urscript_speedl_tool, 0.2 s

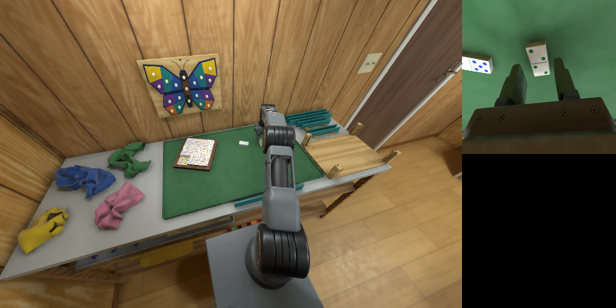R 188 636 702, 0 100 0, 97 0 24, 42. Base. Camera 689, 0 75 67, 100 0 0

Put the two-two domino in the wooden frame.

speedl(in_tool([-0.001, 0.002, 0.031, -0.01, 0.04, 0.00]), a=5)
rq_move(153)
set_base([0.000, 0.000, 0.00])
